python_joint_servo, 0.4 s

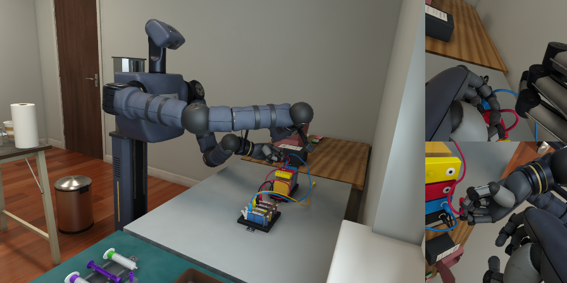R joints 84 2 -71 38 -47 94 -13, 590 115 239, 3 97 -23, -85 -10 -51, 6, tips 18 32 107, 18 63 108, 6 44 75, -10 40 66, -21 39 59. L joints 24 -1 -41 104 -58 -97 135, 591 117 142, 93 2 -36, 2 -100 -2, 0, tips 16 -39 106, 19 -53 108, 7 -45 66, -10 -42 58, -22 -41 53. Torso joints 604. Base. Camera 858 -922 469, -48 84 -25, 86 51 6
right.servo_j([1.475, 0.036, -1.245, 0.663, -0.823, 1.637, -0.219])
right.gripper.move(0.006)
right.move_thumb(0.018, 0.032, 0.107)
right.move_index(0.018, 0.063, 0.108)
right.move_middle(0.006, 0.044, 0.075)
right.move_ring(-0.010, 0.040, 0.066)
right.move_little(-0.021, 0.039, 0.059)
left.servo_j([0.424, -0.013, -0.716, 1.812, -1.004, -1.699, 2.357])
left.gripper.move(0.000)
left.move_thumb(0.016, -0.039, 0.106)
left.move_index(0.019, -0.053, 0.108)
left.move_middle(0.007, -0.045, 0.066)
left.move_ring(-0.010, -0.042, 0.058)
left.move_little(-0.022, -0.041, 0.053)
torso.move(0.604)
base.move(0.000, 0.000, 0.000)

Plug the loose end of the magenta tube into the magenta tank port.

right.servo_j([1.475, 0.035, -1.245, 0.661, -0.823, 1.638, -0.219])
right.gripper.move(0.007)
left.servo_j([0.419, -0.029, -0.734, 1.717, -1.103, -1.617, 2.622])
left.move_thumb(0.019, -0.051, 0.099)
left.move_index(0.022, -0.040, 0.100)
left.move_middle(0.007, -0.045, 0.065)
left.move_little(-0.022, -0.041, 0.052)
